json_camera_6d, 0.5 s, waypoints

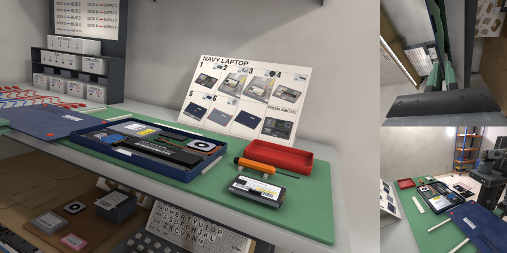R -503 -2 678, 46 -19 87, -12 96 27, 11. Base. Camera 257, 12 -96 -27
{"arm": {"position": [-0.503, -0.002, 0.678], "rotation": [0.881, 0.226, -0.416, -0.116, 0.955, 0.271], "gripper": 0.011}, "base": [0.000, 0.000, 0.000]}

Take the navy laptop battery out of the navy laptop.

{"arm": {"position": [-0.508, -0.018, 0.658], "rotation": [0.883, 0.224, -0.413, -0.116, 0.956, 0.270], "gripper": 0.011}, "base": [0.000, 0.000, 0.000]}
